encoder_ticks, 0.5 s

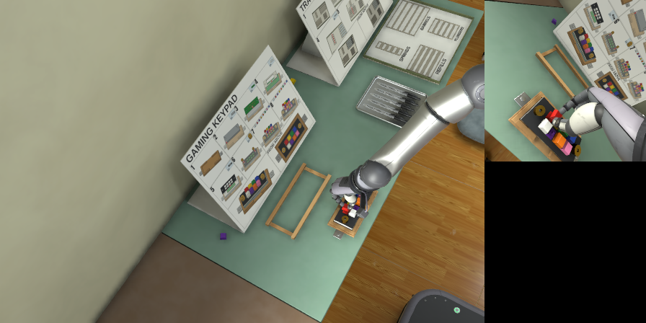R joints 132 11 33 110 92 34 -93, 479 -22 56, -22 0 -97, 97 1 -22, 3, tips 13 29 104, 13 51 105, 6 38 52, -8 35 47. Torso joints 746. Base. Camera 273 583 1312, 35 -40 -85, -84 -53 -10
3548,2176,2420,3295,3098,2438,990,3,13,29,104,13,51,105,6,38,52,-8,35,47,746,0,0,2048

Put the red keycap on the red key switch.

3548,2161,2417,3295,3098,2451,1052,0,14,37,101,15,43,102,6,38,52,-8,35,48,746,0,0,2048
